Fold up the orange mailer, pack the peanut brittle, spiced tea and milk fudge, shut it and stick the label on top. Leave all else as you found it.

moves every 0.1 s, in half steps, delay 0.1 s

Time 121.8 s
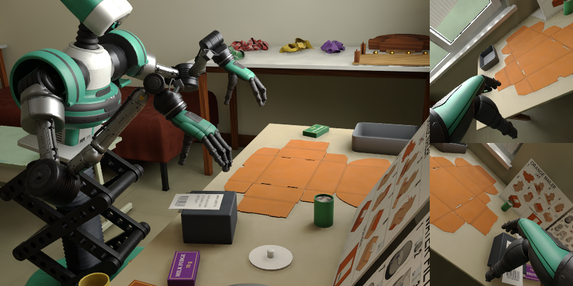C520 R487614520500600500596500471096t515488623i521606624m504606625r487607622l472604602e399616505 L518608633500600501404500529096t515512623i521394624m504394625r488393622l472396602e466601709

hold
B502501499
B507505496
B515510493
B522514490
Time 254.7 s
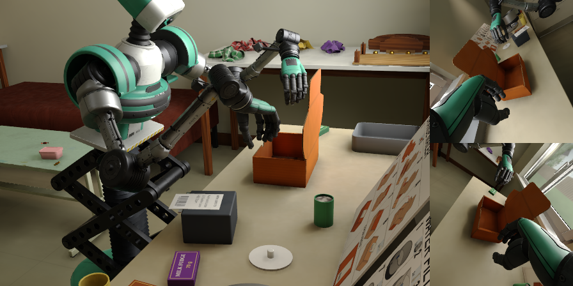C520 R519607535509599510564486576029t515524624i521568625m504568625r487569622l473571610e438615514 L553607624499599486500514599023t515473625i521435625m504434625r487434621l472432609e510607705

R498502492502500500500 B509459498
B510452498
B510453498
B508461499
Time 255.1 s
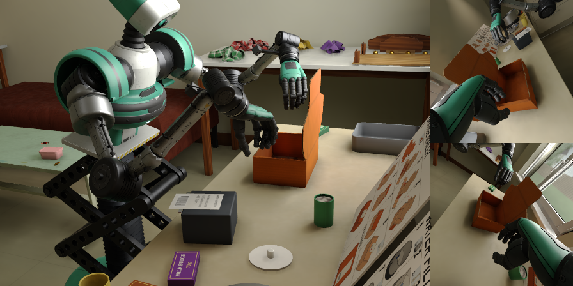C520 R515607516509599511564486575029t515524624i521568625m504568625r487569622l473571610e434615495 L549607605499599487501513599023t515473625i521435625m504434625r487434621l472432609e507607686

B505476499
hold
hold
hold
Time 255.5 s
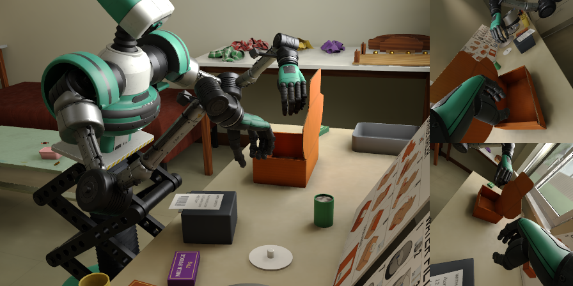C520 R513607508509599511564486575029t515524624i521568625m504568625r487569622l473571610e433615489 L547607597499599487501513599023t515473625i521435625m504434625r487434621l472432609e506607680

hold
hold
hold
hold
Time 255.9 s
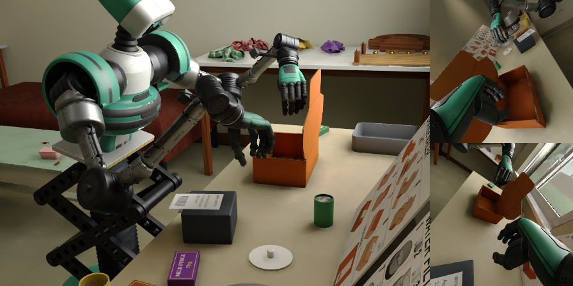C520 R513607508509599511564486575029t515524624i521568625m504568625r487569622l473571610e432615489 L547607597499599487501513599023t515473625i521435625m504434625r487434621l472432609e506607680

hold
hold
hold
R489500482500498500500t500498500i500503500m500503500r500503500l500503500e483490485 L505502518500494500500t500502500i500498500m500498500r500497500l500498500
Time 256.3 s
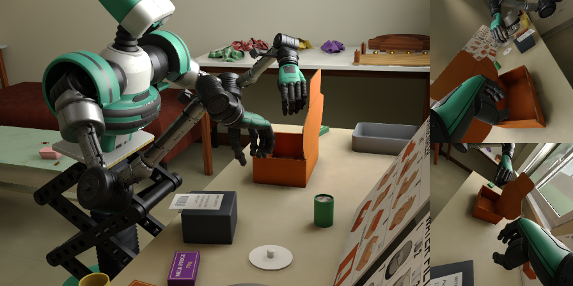C520 R513607509509599511564486575029t515524624i521568625m504568625r487569622l473571610e433615489 L548607597499599487501513599023t515473625i521435625m504434625r487434621l472432609e506607680

R477502463498496500500t500492500i500508500m500509500r500509500l500509500e467482471 L511504540502486500500t500507500i500492500m500492500r500492500l500492500
R462504441498494500500t500487500i500514500m500514500r500513500l500511500e455478467 L520506563502476502500t500513500i500487500m500487500r500488500l501489500
R453506423498494502500t500483500i500517500m500517500r501514500l500516499e445470464 L527510579502470502500t500516500i500483500m500483500r500487500l500484500
R447506412498492502500t500484500i500515500m500515500r500515500l500514498e441464464 L537512589504466502500t500518500i500482500m500482500r500485501l500484499
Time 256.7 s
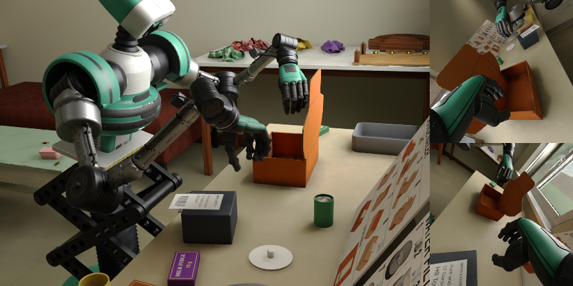C520 R508607499508599510562487577048t515516624i521579625m504579625r487579622l473581610e424611483 L551608607500599487488513598041t515481625i521425625m504425625r487425622l473423609e499606689

R443508408498490502500i500510500r500511500l500510498e439458464 L545512593506466502500t500516500i500484500m500484500r500483500l500486498
R443508408498490502500e445460470 L553512590504464502500m500490500
R445508408496492502500e449454474 L555512586504464500500i500496500l500496499
R445508408496492502500e457456477 L559512586506464500500
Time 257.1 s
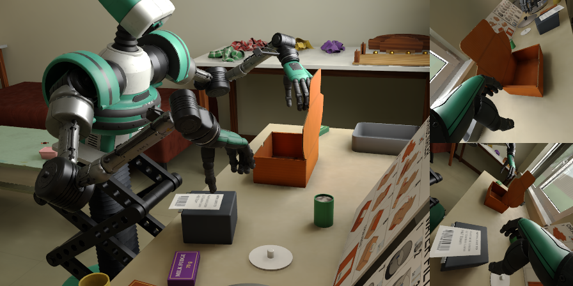C520 R496609480507599509557489581074t515502624i521591625m504591625r487592622l472593608e412602476 L560610626502599490464510593077t515499625i521407625m504407625r487407622l473406607e492604697

R443508406496492504500e463452479 L561510586506466502500l500499500
R443512408498490504500e473458483 L563514584504466502500
R445510408496490502500e480456487 L563512582504466500500
R445512408496492502500e492464490 L561512578504466502500
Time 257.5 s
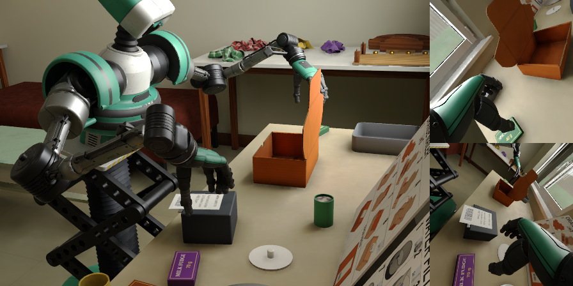C520 R484612460505600508552491585074t515502624i521592625m504591625r487592622l472593608e405593473 L573613644503600493442507581078t515500625i521407625m504406625r487406622l473406607e491602699

R443510408496492502500e500464490 L554508574504468502500
R445512412496492504500e512470492 L544508559504476500500
R449510418496492502500e522472491 L531506539504484500500
R460508435496494502500e524476493 L517502519502490500500
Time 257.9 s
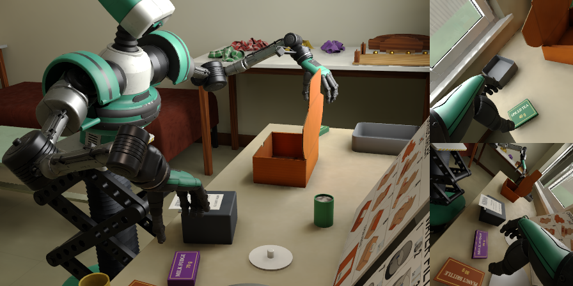C520 R474614444504600506547493588074t515502624i521592625m504591625r487592622l472593608e406588471 L583615657503600496427505569078t515500625i521407625m504406625r487406622l473406607e492599700

R473506455498496502500e520482497
R487504478498498502500
hold
R500500500
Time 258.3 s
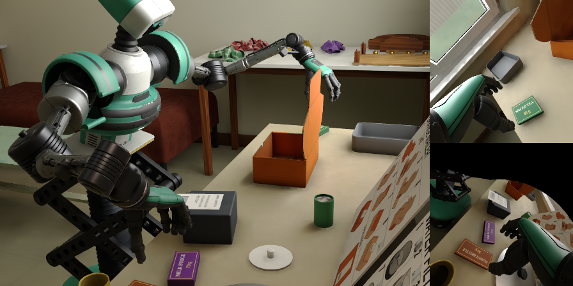C520 R467615433503600505544494589074t515502624i521592625m504591625r487592622l472593608e410584470 L585615660503600497425505565078t515500625i521407625m504406625r487406622l473406607e492599700

hold
hold
hold
R496516502t500505500i500495500m500495500r500495500l500496501 L496518496t500501500r500502500l500501500
R488538504t500507500i500497500m500498500 L490538490t501495500i500503500m500502500
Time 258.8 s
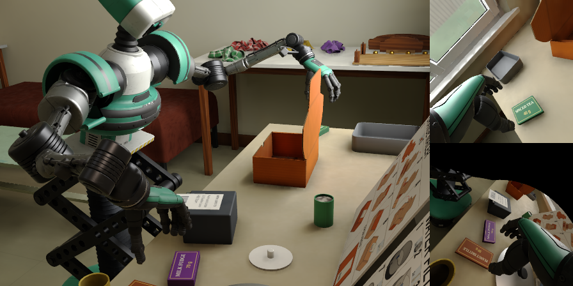C520 R467615433502600505544494589074t515502624i521592625m504591625r487592622l472593608e409584470 L585615660503600497425505565078t515500625i521407625m504406625r487406622l473406607e492599700

R478560505t500503500r500499500 L483562485t500499500i500502500
R472574505t500503500i500498500m500499500r500498500 L479576481t500497500i500502500
R476580505t501510500i500494500m500496500r500499500 L481582483t500489500i500507500m500504499
R484574505500502500500t500503500i500499500m500499500 L488576488t500498500i500502500m500501500
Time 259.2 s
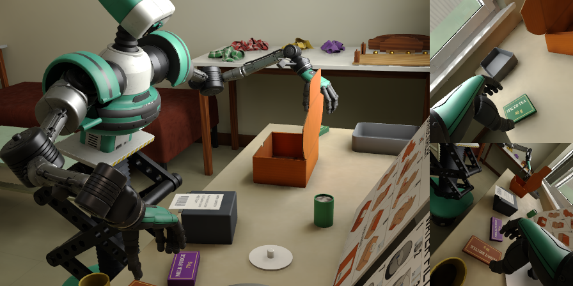C520 R463629434502600505544495589065t515507624i521587625m504588625r487588622l472589609e402588471 L581629656503600497425505566074t515497625i521409625m504408625r487408621l474410609e486607699

R492560502t500498500i501500500m500499500 L494562494t500502499i500498500
R498548500i500502500 L498550498
R500536500 L500536500m500499500
R500526500 L500524500500498498500
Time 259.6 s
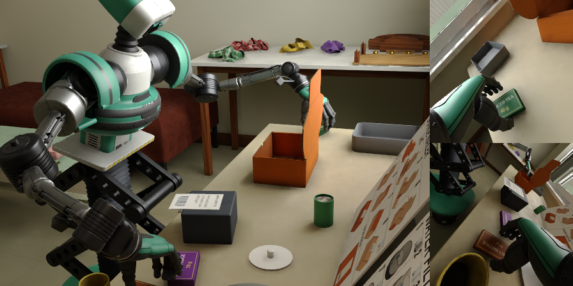C520 R461640435502600505545494589063t515509624i521586625m504587625r487587622l472589609e401590472 L580641655503600497425504566072t515496624i521409626m504409625r487408621l474410609e484611698

R500512500 L500512500
L498506500500500500500
Rm501501500 Lt501500501
hold
